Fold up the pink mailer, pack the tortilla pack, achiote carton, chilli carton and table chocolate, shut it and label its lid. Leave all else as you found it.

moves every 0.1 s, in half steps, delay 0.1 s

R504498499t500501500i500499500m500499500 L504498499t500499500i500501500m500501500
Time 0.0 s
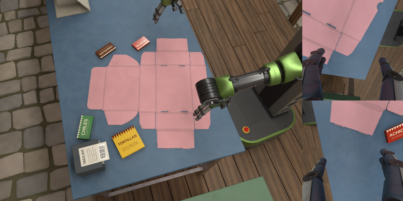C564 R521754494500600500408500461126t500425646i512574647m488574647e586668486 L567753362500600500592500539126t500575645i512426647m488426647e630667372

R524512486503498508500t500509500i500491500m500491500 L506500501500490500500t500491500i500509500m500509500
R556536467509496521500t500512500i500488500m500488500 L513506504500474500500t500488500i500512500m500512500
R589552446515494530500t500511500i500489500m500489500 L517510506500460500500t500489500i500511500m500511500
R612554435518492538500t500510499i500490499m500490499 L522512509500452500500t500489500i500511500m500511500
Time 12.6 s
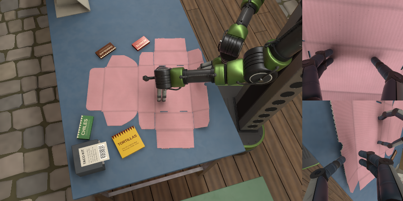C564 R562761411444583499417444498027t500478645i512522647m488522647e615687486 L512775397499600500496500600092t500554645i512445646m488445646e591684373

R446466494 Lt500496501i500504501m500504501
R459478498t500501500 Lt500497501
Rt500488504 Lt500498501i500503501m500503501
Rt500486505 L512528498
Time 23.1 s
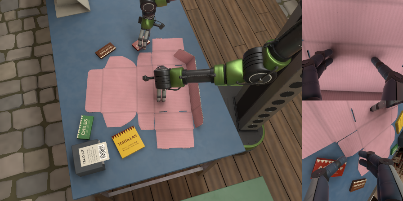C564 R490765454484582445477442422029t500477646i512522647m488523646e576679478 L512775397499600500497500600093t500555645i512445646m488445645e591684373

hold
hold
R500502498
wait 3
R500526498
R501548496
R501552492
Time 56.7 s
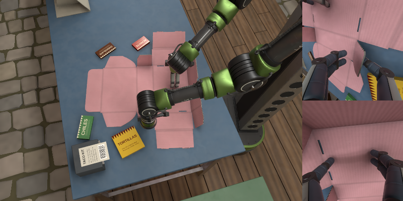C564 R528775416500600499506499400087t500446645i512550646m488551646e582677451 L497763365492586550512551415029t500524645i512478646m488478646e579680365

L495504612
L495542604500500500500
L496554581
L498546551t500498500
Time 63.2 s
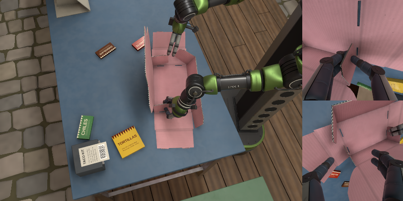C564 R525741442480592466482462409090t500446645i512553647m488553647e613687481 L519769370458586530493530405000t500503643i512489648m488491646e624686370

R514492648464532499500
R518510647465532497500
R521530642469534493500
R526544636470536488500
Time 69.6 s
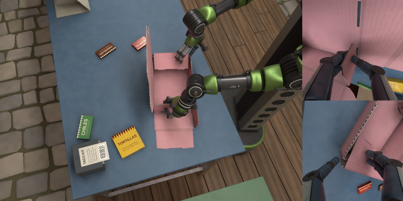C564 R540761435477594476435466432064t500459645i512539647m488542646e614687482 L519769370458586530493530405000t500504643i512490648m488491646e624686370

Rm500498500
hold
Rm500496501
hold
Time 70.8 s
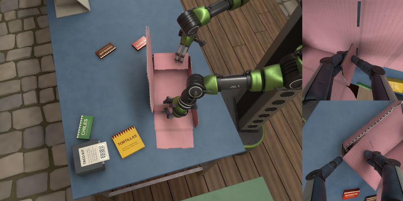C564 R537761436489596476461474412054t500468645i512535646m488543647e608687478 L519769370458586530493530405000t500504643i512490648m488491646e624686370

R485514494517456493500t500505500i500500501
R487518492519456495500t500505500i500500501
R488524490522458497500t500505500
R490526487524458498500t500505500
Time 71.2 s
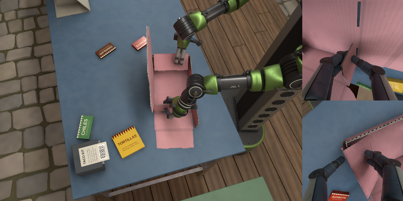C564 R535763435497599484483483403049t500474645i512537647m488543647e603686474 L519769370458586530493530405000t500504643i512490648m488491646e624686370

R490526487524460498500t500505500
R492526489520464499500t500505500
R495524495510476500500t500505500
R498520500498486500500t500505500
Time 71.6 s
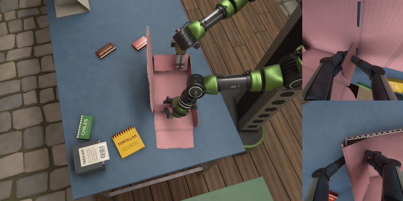C564 R534768434500600494503494400043t500480645i512537647m488543647e599685470 L519769370458586530493530405000t500504643i512490648m488491646e624686370

R499512506488494500500t500505500
R501506510482498501500t500507497i500493498m500493499
R501502510480500501500t500514493i500485497m500486498
R502500512482500501500t500519490i500478495m500481497
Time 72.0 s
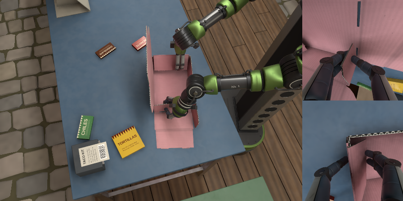C564 R533769434501599487505486401034t500485644i512536646m488537646e601686472 L519769370458586530493530405000t500504643i512490648m488491646e624686370

R500498510482500499500 Lm500518490
R499496508482500499500t500516494i500478495m500486498
R499496508482500499500
R501496508484500500500i500479494m500487497
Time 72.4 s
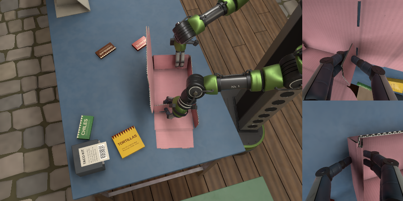C564 R533769436501597477505477403021t500492641i512530646m488530646e603686475 L519769370458586530494530405000t500504643i512490648m488491646e624686370

R501496506486500500500t500514495i500479494m500487497
R501498506488500500500m500486496
R501498504488500500500
R501498504490500500500
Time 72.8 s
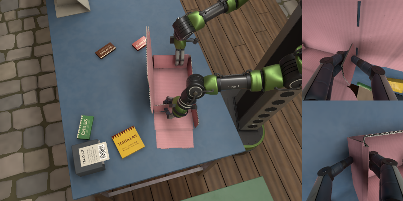C564 R533769436501595470505470405018t500495641i512529647m488529646e605686477 L519769370458586530494530405000t500504643i512490648m488491646e624686370

Rt500511496i500478493
hold
hold
hold
hold
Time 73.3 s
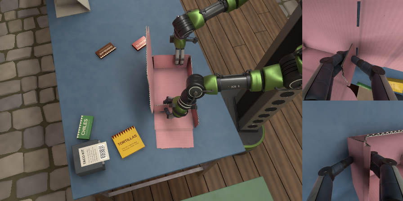C564 R533769436501595468505468405017t500494642i512528647m488529646e606686477 L519769370458586530494530405000t500504643i512490648m488491646e624686370

hold
hold
R500496502
hold
Rt500510496
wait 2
R502506502502500500500
R502512500506500501500
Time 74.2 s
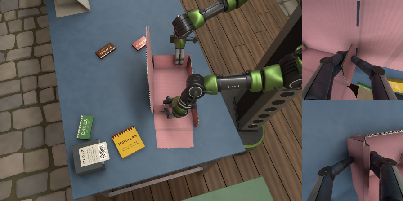C564 R533769437501595468505468405017t500494642i512528647m488529646e606686477 L519769370458586530493530405000t500504643i512490648m488491646e624686370

R502518500508498501500
R502520500510498500500
R502522500508500501500
R502526498508500501500
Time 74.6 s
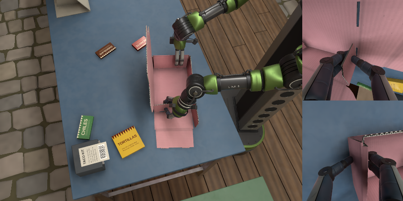C564 R533771437501596473505473404013t500495642i512525646m488526645e604686476 L519769370458586530493530405000t500504643i512490648m488491646e624686370

R501526496506500499500t500507497i500484494
R501526496506500499500t500511495i500488497m500494499
Ri500491498
Rt500509496
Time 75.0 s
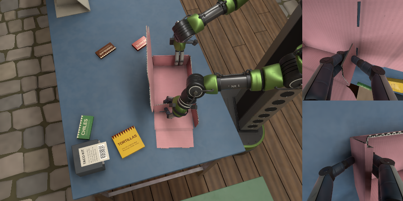C564 R533773438501597476505476403004t500499638i512520644m488521643e603686475 L519769370458586529493529405000t500504643i512490648m488491646e624686371

hold
Rt500506498
R502514490
hold
Lt500492497i500521489m500514493
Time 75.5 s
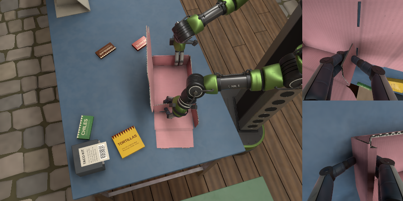C564 R533773438501597477505477403003t500501637i512521644m488522644e603686475 L519769370458586529494529405000t500504643i512490648m488491646e624686370

R501510496 L500502500t500497499i500508496m500505498
R500508500498498500500 L500500500500500500500t500501500i500499500m500499500
Rt500509498i500487497m500493499 Lt500502500i500498500m500498500
L500494500t500504500i500498499m500497499
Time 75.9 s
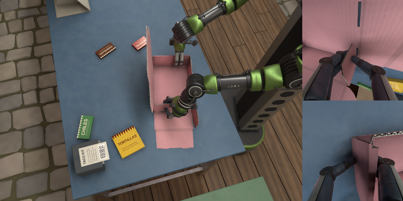C564 R533773438501597476505476403003t500502638i512521645m488522644e603686475 L519769370458586529494529405000t500505643i512487648m488489646e624686370

Ri500486496m500491498 L500462500t500505500i500497499m500497499
Rt500508497i500484495m500490497 L498426500t500516501i500489498m500488500
Rm500489497 L500400500t500515502i500491499m500490501
L499394508502500498500m500493501
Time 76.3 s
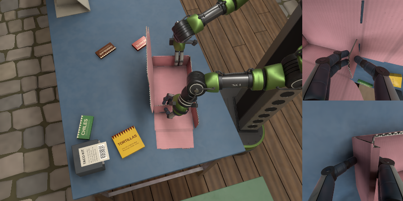C564 R533773438501597475506475403002t500503638i512522645m488523645e603686475 L519761370458586529494529405022t500518644i512479647m488480646e627686370

L497418545513500494500i500498500
L489450587525500488500
L486476619536498484500
L482488634540498482500
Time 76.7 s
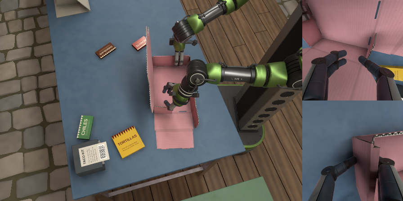C564 R533773438501597475506475403002t500503638i512522645m488523645e603686475 L517750380462584537496539408028t500523645i512478647m488478646e625686370

L485492640542498482500
L483492642542498482500
L485494642542498482500
L483494642544498481500
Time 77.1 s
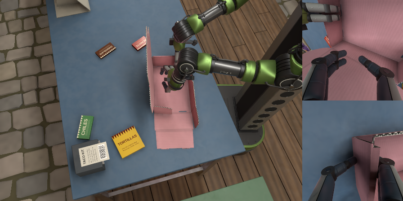C564 R533773438501597475506475403002t500503638i512522645m488523645e603686475 L515749403469578555502558419028t500523645i512478647m488478646e616687370

L485494642543498479500
L483494642543498479500
L483494642542498482500
L484496634540498482500
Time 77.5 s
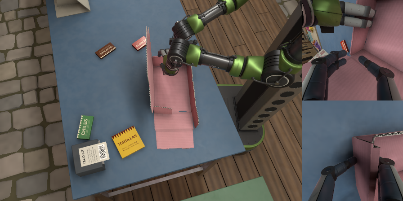C564 R533773438501597475506475403002t500503638i512522645m488523645e603686475 L512748426476566571510575434028t500523645i512478647m488478646e606686373

L491504598530498487500
L494514555
R502510500 L499524518
R502510502 L500526498
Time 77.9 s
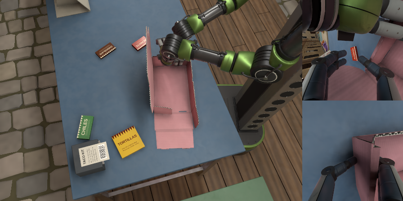C564 R533773438501597475506475403002t500503638i512522645m488523645e603686475 L511749439478558579515582444028t500523645i512478647m488478646e600685376

R503510504 L502526490
R503512504 L502526488
R503512506 L502526488t500503501
L500530488
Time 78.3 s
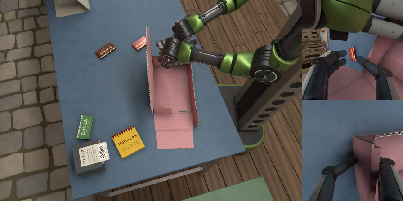C564 R533773438501597475506475403002t500504638i512523645m488523645e603686475 L511752437478557579515582445020t500515643i512478647m488478646e599685376

R503514508 L500534486t500511503
R501514508i500481494 L500534486t500516504
L500532488t500521506
Rt500505498m500486495 Lt500526507
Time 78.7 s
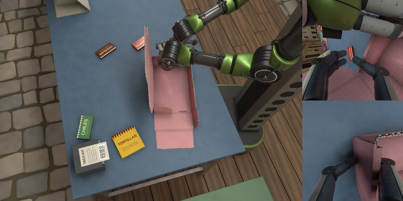C564 R533774438501597475506475403002t500505637i512524646m488525645e603686475 L511754436478557579514582445012t500507640i512478647m488478646e599685376

Lt500531508
Lt500535508
Lt500539508
Lt500542508
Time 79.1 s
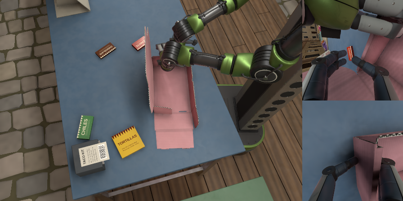C564 R533774438501597475506475403002t500505637i512524646m488525645e603686475 L511754436478557579514582445012t500507640i512478647m488478646e599685376

Rt500503499i500479493 Lt500546507
Lt500547506
Ri500484495m500489497 L501526494t500547506
R501506504t500501500i500494499m500496499 L500518500
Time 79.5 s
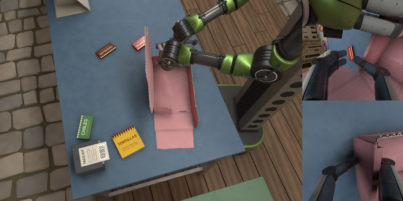C564 R533774438500597475506475403002t500505637i512524646m488525645e603686475 L511754436478557579514582445016t500511642i512478647m488478646e599685376

R501500504500500500500t500499500i500501500m500501500 L497508507500500498500
R500500502t500498500i500502500m500502500 L497508509
Rt500496501i500502500m500502500 L497510507
Rt500496501i500502500m500502500 L499514504
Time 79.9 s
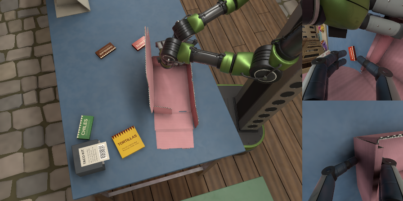C564 R533774439500597475505475403008t500503637i512528647m488528646e604686476 L510751437478558578515581444027t500522645i512478647m488478646e599685376

R498494500498500500500 L500516502
R498468500492500499500 L500512500
R496438501484500498500t500487504i500499500m500499500 L500508500
R496414501477498497500t500481506i500497500m500498501 L500494500
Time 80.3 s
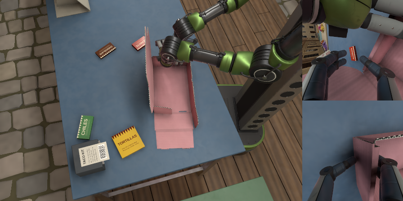C564 R533769439500596471506471404014t500498639i512529647m488529646e606686477 L510750438478558578515581444033t500528646i512478647m488478646e599685376

R498402502473498496500t500482505i500496500m500497500 L502482502t500527501
R500398502471498496500m500497500 L502472500t500523500
R500402500473500498500i500496500 L504468497t500516500
R502428500480500499500m500497500 L505468493t500507499
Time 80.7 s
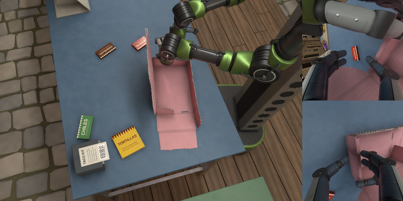C564 R532754439502591458505458410028t500481644i512526647m488527646e611687480 L510746439478558579515582444053t500548648i512478647m488478646e600686376

Rt500498501i500497500m500497500 L510472484502500500500t500497500
R504482499t500497501m500496500 L527484453503502491500t500481499
Rt500497501i500498500 L548494418504504483500t500477498
L565498393503504479500t500481498
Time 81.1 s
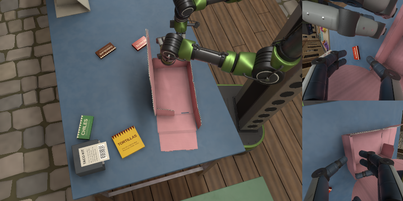C564 R532749438502588453505453412028t500478645i512523647m488523646e612687481 L513743433481558579518582445039t500534647i512478647m488478646e603686374

R499500492 L577500381503504479500
R490504459498500500500 L585500380501504482500t500495499
R480506420496500499500t500499500 L589502381500504484500
R473508389 L592504383498504486500t500499500
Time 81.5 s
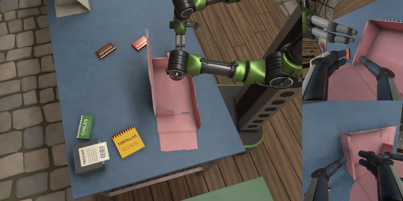C564 R531749433503588452505452412028t500477645i512522647m488522646e609687479 L526743414489558580525580445029t500524645i512478647m488478646e613687371

R469508375494500499500 L592506385498502488500
R469508371494500501500 L594510385497502490500
R471514377494500501500 L594514385495500493500
R480540410494500501500 L594520385491498497500
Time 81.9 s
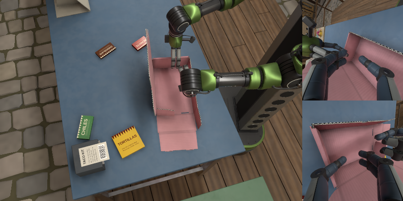C564 R526751413503587450505450414029t500477645i512523647m488522646e598685472 L540745395492560580529578444029t500523646i512478647m488478646e624686372

R490572449 L592526385490498500500
R497598480 L588536386488496504500
R501606496 L582546389485496506500
R502590502 L572560390483494511500
